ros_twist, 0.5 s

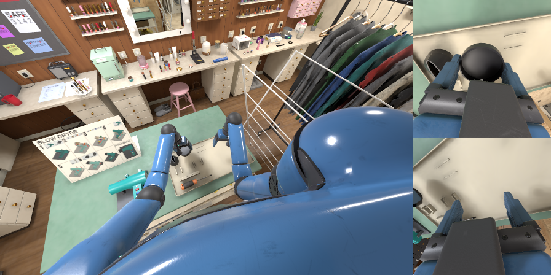R 457 -299 126, 5 19 -98, -29 -93 -20, 82. L 539 -81 87, -3 -23 -97, -30 -93 23, 80. Base. Camera 94 -29 860, 50 -23 -83, -42 -91 0

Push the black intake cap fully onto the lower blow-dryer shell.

right_twist: {linear: {x: 0.038, y: 0.165, z: 0.015}, angular: {x: 0.82, y: 0.41, z: -0.72}}
right_gripper: {position: 0.094}
left_twist: {linear: {x: -0.015, y: 0.062, z: 0.057}, angular: {x: -0.77, y: 0.13, z: 0.19}}
left_gripper: {position: 0.070}
cmd_vel: {linear: {x: 0.000, y: 0.000}, angular: {z: 0.000}}
